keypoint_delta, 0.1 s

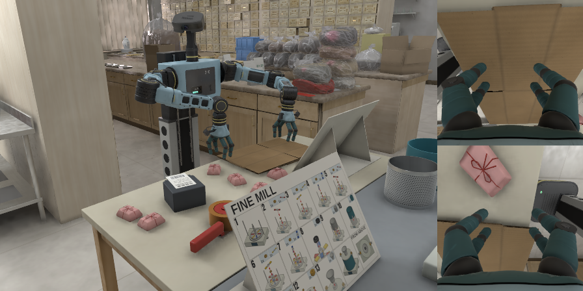R -9 538 1464, 0 100 1, -70 -1 71, 69, tips 19 -43 131, 19 43 131, -19 43 131, -19 -43 132. L 313 538 1670, -11 99 -9, 58 -1 -81, 75, tips 19 45 131, 19 -46 131, -19 -45 131, -19 45 131. Base. Camera 1396, -1 33 95, 100 3 0

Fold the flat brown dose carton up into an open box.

R499503499502501497496501503t500499500r500500500 L540502560506503519523502506t500493500i500509500m500510500r500489500 B500500500
